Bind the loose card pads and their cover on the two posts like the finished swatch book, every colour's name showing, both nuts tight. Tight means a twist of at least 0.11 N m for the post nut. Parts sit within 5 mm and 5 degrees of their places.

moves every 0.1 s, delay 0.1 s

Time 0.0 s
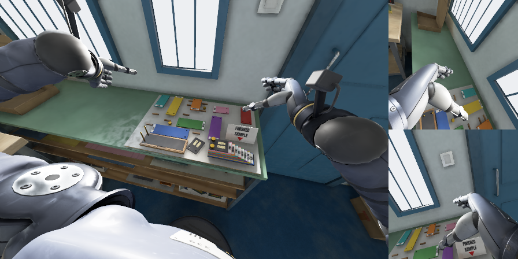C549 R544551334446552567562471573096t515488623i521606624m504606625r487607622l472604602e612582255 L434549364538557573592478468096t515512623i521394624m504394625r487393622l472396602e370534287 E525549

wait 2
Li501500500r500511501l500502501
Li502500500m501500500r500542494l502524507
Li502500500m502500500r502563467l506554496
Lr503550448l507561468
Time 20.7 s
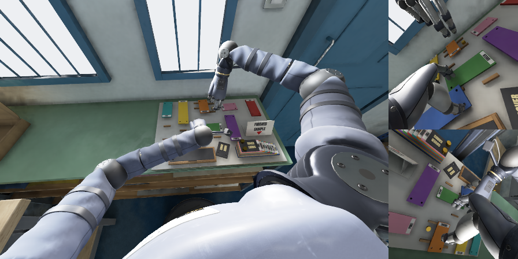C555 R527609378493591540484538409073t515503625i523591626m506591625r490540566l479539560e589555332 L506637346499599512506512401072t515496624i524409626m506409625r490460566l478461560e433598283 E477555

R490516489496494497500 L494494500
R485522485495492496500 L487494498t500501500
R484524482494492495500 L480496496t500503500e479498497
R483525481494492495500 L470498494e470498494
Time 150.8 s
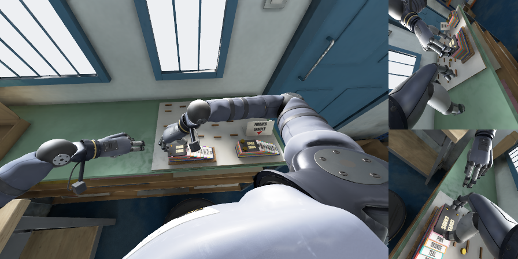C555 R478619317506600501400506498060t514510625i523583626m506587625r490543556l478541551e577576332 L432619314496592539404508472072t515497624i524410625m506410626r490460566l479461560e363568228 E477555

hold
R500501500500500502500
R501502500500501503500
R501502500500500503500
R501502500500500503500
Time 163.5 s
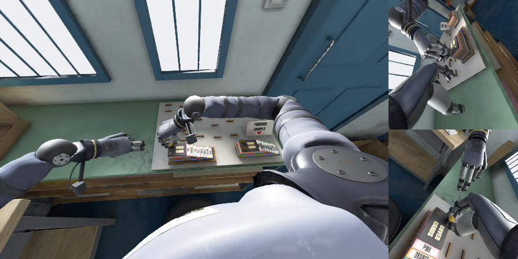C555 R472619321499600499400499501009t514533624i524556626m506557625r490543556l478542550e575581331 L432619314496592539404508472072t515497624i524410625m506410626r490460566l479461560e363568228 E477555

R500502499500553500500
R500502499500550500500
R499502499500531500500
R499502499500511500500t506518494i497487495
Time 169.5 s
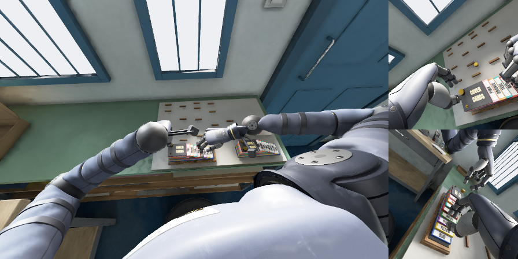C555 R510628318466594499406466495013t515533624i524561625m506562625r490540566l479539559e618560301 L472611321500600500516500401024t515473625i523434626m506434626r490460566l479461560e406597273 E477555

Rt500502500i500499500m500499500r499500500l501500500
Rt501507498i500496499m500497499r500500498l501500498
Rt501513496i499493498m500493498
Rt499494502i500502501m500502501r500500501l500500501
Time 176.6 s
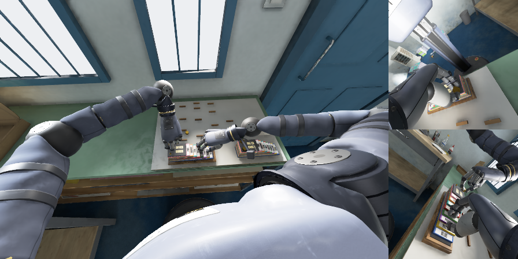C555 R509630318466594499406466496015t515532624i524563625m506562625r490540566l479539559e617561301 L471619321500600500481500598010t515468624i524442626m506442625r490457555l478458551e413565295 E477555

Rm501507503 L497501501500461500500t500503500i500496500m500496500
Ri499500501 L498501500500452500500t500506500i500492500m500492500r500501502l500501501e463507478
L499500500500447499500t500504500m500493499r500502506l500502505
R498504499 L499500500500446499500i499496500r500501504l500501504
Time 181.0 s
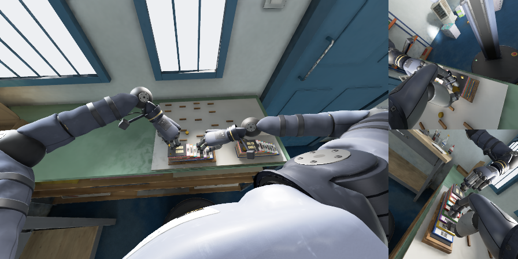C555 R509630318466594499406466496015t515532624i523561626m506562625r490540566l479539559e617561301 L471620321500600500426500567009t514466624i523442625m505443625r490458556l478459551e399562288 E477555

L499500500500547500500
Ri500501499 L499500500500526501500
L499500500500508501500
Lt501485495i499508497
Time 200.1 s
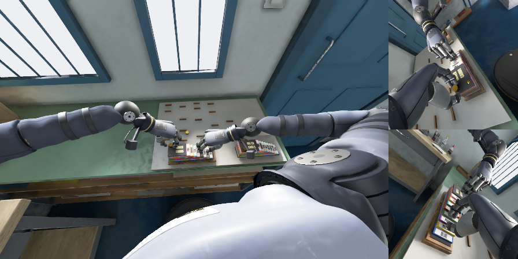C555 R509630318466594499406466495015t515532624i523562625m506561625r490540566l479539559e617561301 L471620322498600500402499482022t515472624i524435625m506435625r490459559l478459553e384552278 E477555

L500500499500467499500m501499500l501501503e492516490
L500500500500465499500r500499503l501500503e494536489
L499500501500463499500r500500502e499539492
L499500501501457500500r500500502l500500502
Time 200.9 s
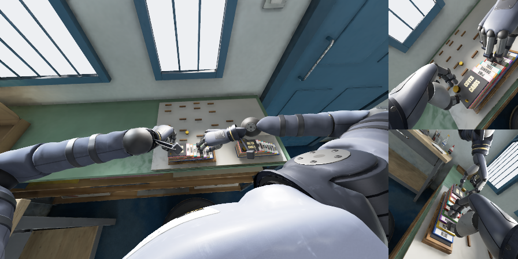C555 R509630318466594499406466495015t515532624i524562625m506562625r490540566l479539559e617561301 L471620321501600500482500402024t515473624i524434625m507433625r490460566l479461559e387570277 E477555

L500500500500483501500
hold
hold
hold
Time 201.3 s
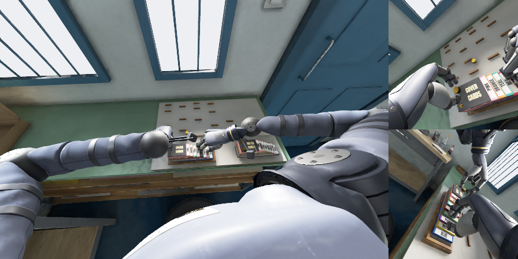C555 R509630318466594499406466495015t515532624i524562625m507562625r490540566l479539559e617561301 L471620321500600500517500401024t515473624i524434625m507433625r490460566l478461560e395574281 E477555

L500501500m500502500
L501501501500501500500t500497500i500504500m500505500
L500501501500502500500
Lt500497500i500504500m500505500
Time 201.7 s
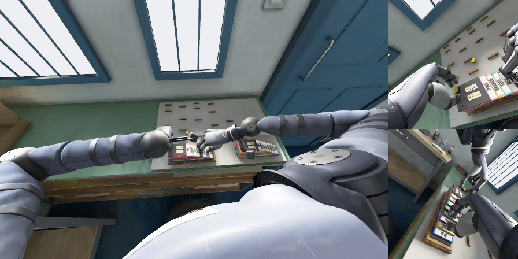C555 R509630318466594499406466495015t515532624i524562625m507562625r490540566l479539559e617561301 L471620321500600500516500401022t515472624i524434625m507435625r490460566l478461560e395574282 E477555

Rm500510503 L499500500500501500500t500497500i500504500m500505500
L499500500500503500500i500504500m500505500
L499500500500510500500t500497500i500504500m500505500
Rm500510504 L499500500499520500500t500502500i500504500m500500499
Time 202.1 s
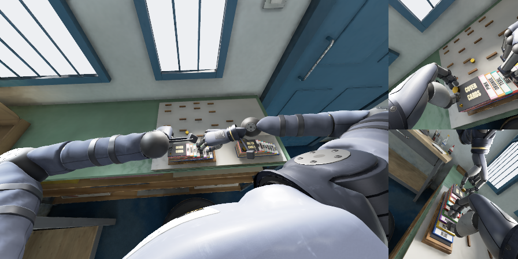C555 R509630318466594499406466495015t515532624i524562625m506562625r490540566l479539559e617561301 L471620321500600500513500401014t515469624i524440625m507441626r490460566l478461560e394573281 E477555

L499501500499536500500i500504500m500499499e474483484
L499501500500548500500t500496500i499501500m500503499
L499500499500550499500t501489497i499503498m499507498r500499498l501499498e475473483
L499500499499546499500t501483495i498507497m499510497r500500497e484467492
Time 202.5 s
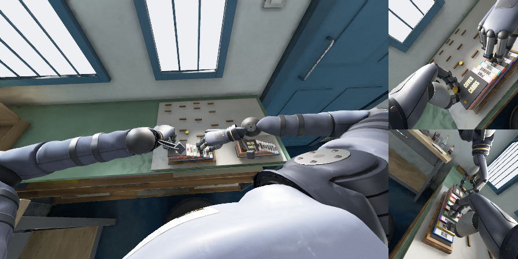C555 R509630318466594499406466495015t515532624i524562625m506562625r490540566l479539559e617561301 L471620321499600500464499407013t515470624i524442626m507441625r490460566l478461560e385567276 E477555

L499500500499542499500t501484495i498509497m499510496r500500497l501500497
R499504500 L499500500500538499500i498509497r500500497l501500497
L499500500500536499500r500500497
L499500500500535499500t500485495r500500497l500500498
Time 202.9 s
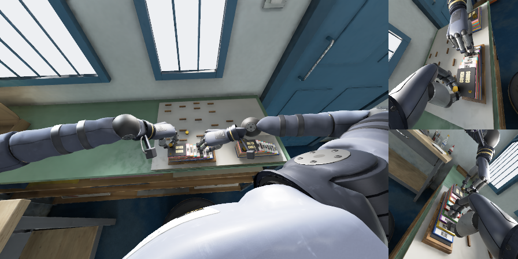C555 R509630318466594499406466495015t515532624i524562625m506562625r490540566l479539559e617561301 L471620321499600500420499440009t516467624i523441625m506443625r490460563l479461557e381555274 E477555

L499500501499537500500r500500497l500500498e510504510
R498505500m501509504 L499500501499539500500e514509513
L499500500500543499500t499486495r500499497l500499498
L499500500500550499500e528512523
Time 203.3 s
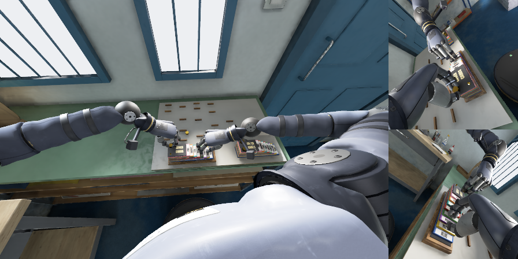C555 R509630318466594499406466495015t515532624i524562625m506562625r490540566l479539559e617562301 L471620321499600500400499498009t516467624i523441625m506444625r490460559l479460554e385556278 E477555

L499501501500555500500
R499504500 L499501501500556501500t498487496i499508497m500508496r500499499l500499499
Rm501510504 L499500501500556501500t498486495e545498528
L499500501500556500500r500499499l500499499
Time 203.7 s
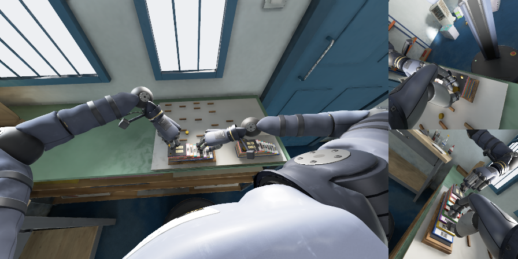C555 R509630318466594499406466495015t515532624i524561625m506562625r490540566l479539559e617561301 L471620321500600500427500569009t516467624i523442625m506444625r490459557l478459552e399560289 E477555

L499500501500545500500t499485495m500509496r499499499e536493518
L499500501500524501500r499498499
Rm500510504
hold
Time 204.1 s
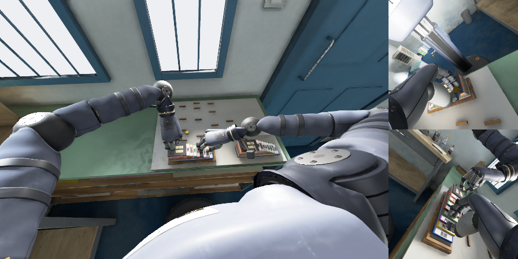C555 R509630318466594499406466495015t515532624i524562625m507562625r490540566l479539559e617561301 L471620321501600499481501598009t516467624i524442625m506444625r490458556l478458551e413558296 E477555

Lt498490497i499505498m500506497
R499503499
Lt498492498i499504499m500505498
R498504500 L498500501t500497499i499502499m500502499
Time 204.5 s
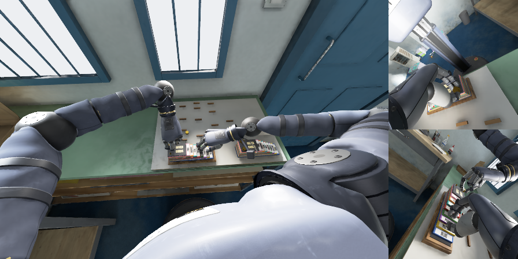C555 R509630318466594499406466495015t515532624i524562625m506562626r490540566l479539559e617561301 L472620321500600500481500598010t515467624i524442625m506443626r490457556l478458551e414558296 E477555

L497501501500497500500t500501500i500499500m499500500
L497501501500484500500t500502500i500498500m500499500
L498501501500469500500t500503500i500497500m500498500
Rm501509503 L498501501501457500500t500504500i500496500m500497499e466503483
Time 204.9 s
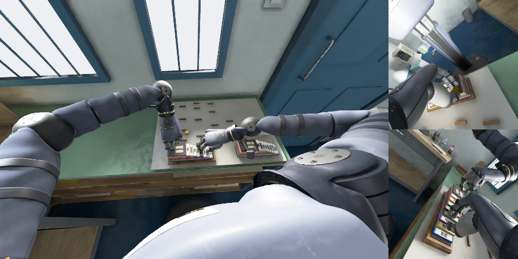C555 R509630318466594499406466496015t515532624i524562625m506562626r490540566l479539559e617561301 L471620321500600500472500596013t515469624i524440625m506441626r490457556l478458551e411559295 E477555

L498501500501450500500t500504500i500495500m500492499r500501502l500500502
L498500500500446499500t500502500i500496500m500492499r500502506l501502505e457499473
L499500500500445499500r500501504l500501503
L499500500500446499500m500499500r501503504l501502505
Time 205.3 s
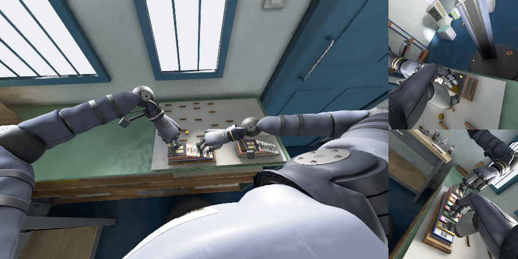C555 R509630318466594499406466496015t515532624i524562625m506562625r490540566l479539559e617561301 L471620321499600500417499555024t515473624i524435625m506434625r490458558l478459553e396559286 E477555

L500500499500448498500m500501500r500502504e471480477
Rm500510503 L500500500501455499500m500502500l501501504
L500500500501463499500r500500502e491472493
Re499503501 L500500499500467499500r500500502e493485493
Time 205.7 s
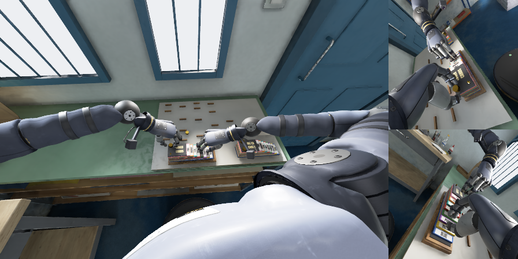C555 R509630318466594499406466496015t515532624i524562625m506562625r490540566l479539559e617561301 L471620322498600500401498484024t515473624i524434625m506433625r490461564l479461558e384552278 E477555

L500500499500468499500r500499502e492509491
R498504500 L500500499500466499500e493533489
L499500500500463499500e497542490
L498500501500458500500
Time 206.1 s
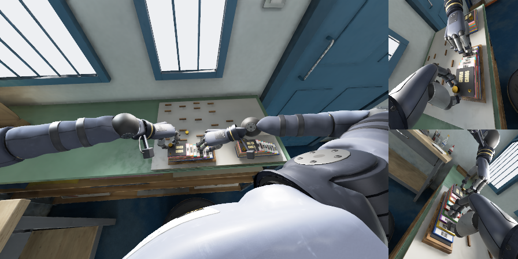C555 R509630318466594499406466495015t515532624i524562625m506562625r490540566l479539559e617561301 L471620321499600500421499439024t515473624i524434625m506434625r490460566l479461559e381554274 E477555

Rm501509504 L499500502501452500500
L500500502501447500500
L500500501500446500500e536526524
R498505499 L500500501500458501500
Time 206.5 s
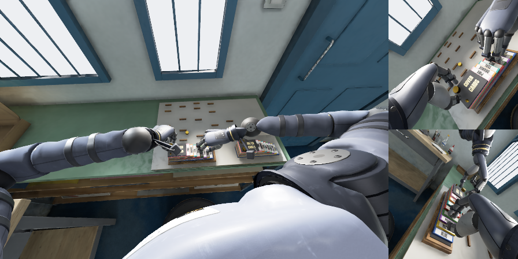C555 R509630318466594499406466495015t515532624i524562625m506562625r490540566l479539559e617562301 L471620321500600500478500403024t515473624i524434625m506434625r490460566l479461559e386569276 E477555

L499500500500479501500
L499501500500494501500
Rm500509504
R499504500
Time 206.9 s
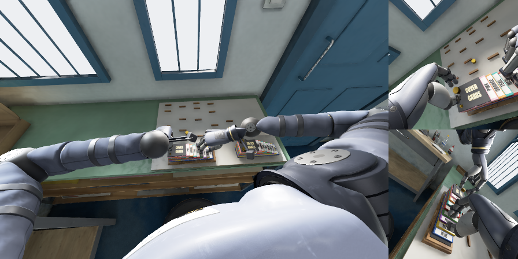C555 R509630318466594499406466495015t515532624i524561625m506562625r490540566l479539559e617562301 L471620321500600501516501401024t515473624i524434625m506434625r490460566l479461559e395574281 E477555

hold
hold
Lt500496500i500505500m500505500
Rm501510504 L499500500499501500500
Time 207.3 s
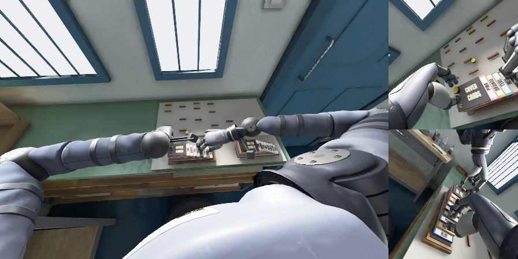C555 R509630318466594499406466495015t515532624i524562625m506562625r490540566l479539559e617562301 L471620321500600500516500401024t515473624i524434625m506434625r490460566l479461559e395574282 E477555

L499500500499502500500t500496500i500505500m500505500
Lt500497500i500505500m500505500
L499500501500501500500t500501500i500505500m500505500
L499500501500503500500i500505500m500505500
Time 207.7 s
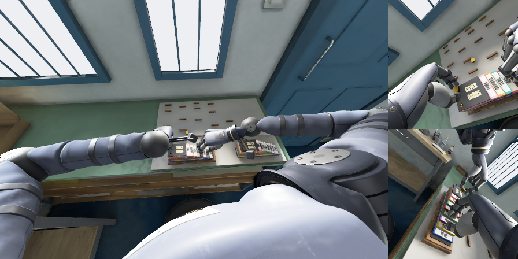C555 R509630318466594499406466495015t515532624i524562625m506562625r490540566l479539559e617562301 L471620321499600500514500401013t515469624i524440626m506441625r490460566l479461559e395574282 E477555

Rm500510504 L499501500500510500500i499500500m500505500
L499501500500520500500t500496499i499502499m500501499
L499501500499536499500t501489498i499505498m500503498r500500498l500500498e473483483
L499501499499548499500t501483495i499509497m499506496r500500497
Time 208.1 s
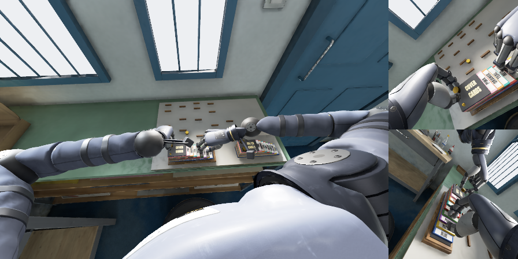C555 R509630318466594499406466495015t515532624i524562625m506562625r490540566l479539559e617561301 L471620321499600500492499400012t515470624i524442626m506443625r490460566l479461559e391572279 E477555

L499500499500550499500t501485496r500500497l501500497e475470484
L500500500500546499500t501486495i498510496m500507496r500500497e484465493
L500500500500542499500r500500497l501499497
L499500500499538499500m500507497r500500497
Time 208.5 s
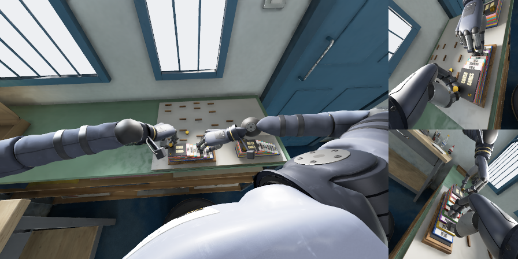C555 R509630318466594499406466495015t515532624i524562625m506562625r490540566l479539559e617561301 L471620321499600500429499430009t515467624i525442625m506444624r490460562l479461556e381559274 E477555

L499500500499535499500r500500497l500500498
L499500500500535499500r500499497l500500498
L499500500500537500500e509506509
Rm501510504 L499500500500539500500
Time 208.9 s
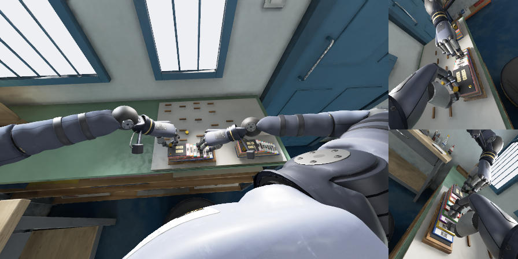C555 R509630318466594499406466495015t515532624i524562625m506562625r490540566l479539559e617561301 L471620321499600500403499476009t516467623i525442625m506444625r490459559l479460553e382554276 E477555

L499500500500544500500r500499498l500499498
L498500500499550500500e529513523
L498501500499554500500t501488497m500506498
L498501500500556500500t500490497i497509497m500505497r499499499l500499499e541500529
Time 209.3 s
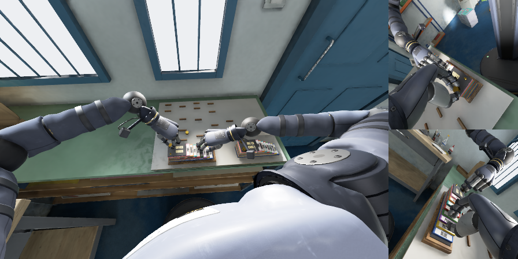C555 R509630318466594499406466495015t515532624i524562625m507562626r490540566l479539559e617562301 L471620321499600500410500543009t515466623i525442625m506444625r490458557l478459551e391560283 E477555

R498505499 L498500500500556500500t500492498i497508497m500504498
L498500500500556500500r499499499
L498500500500545500500e536495518
L498500501500523501500t501490497r500499500
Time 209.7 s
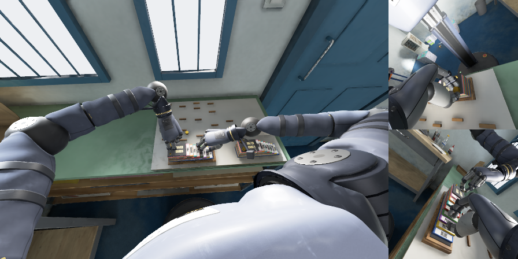C555 R509630318466594499406466495015t515532624i524562625m506562626r490540566l479539559e617561301 L471620321500600500469500595009t515467624i523442625m506444625r490458556l478458551e409560294 E477555

L498500501500507501500t501488496i499509497m500505498
Rm500509503 Lt501487496i498510497
Lt501486495i498511496m500506497
L497501501500499500500t500492498i499506498m500504499
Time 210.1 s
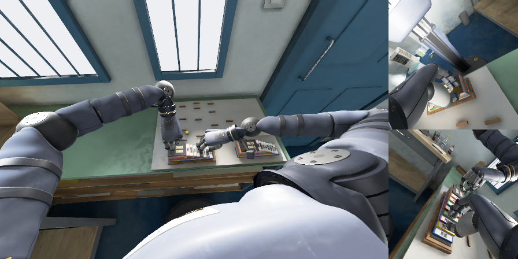C555 R509630318466594499406466495015t515532624i524562625m506562625r490540566l479539559e617561301 L471620321500600500482500598009t515467624i524442626m506444625r490457556l478458551e414558296 E477555

L497501501500498500500t500499500i500501500m500501500
L496501501501491500500t500502500i500498500m500499500
L497501501501476500500t500503500i500497500m500497500
R498504500 L497501501500462500500t500504500i500496500m500496500e469503485
L497501501500452499500t500505500i500493499m500493499r500501502l500501501
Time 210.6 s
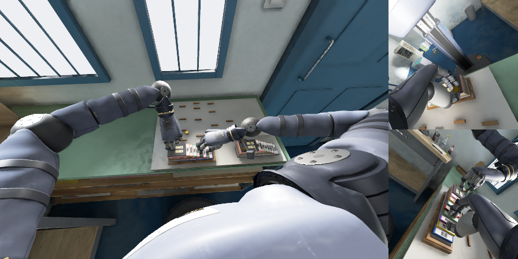C555 R509630318466594499406466495015t515532624i524562625m506562625r490540566l479539559e617562301 L471620321499600500467500594013t515469624i524440626m506441625r490457556l478458551e410559295 E477555

L498501500500447499500t500502500m500492499r500502503l500502503e457502474
L499500500500445499500i500497500m501494500r500503505l501502506
L499499500500445499500m501498501r500501506l500500504e460491471
L500500500500446499500r500500504l501500502
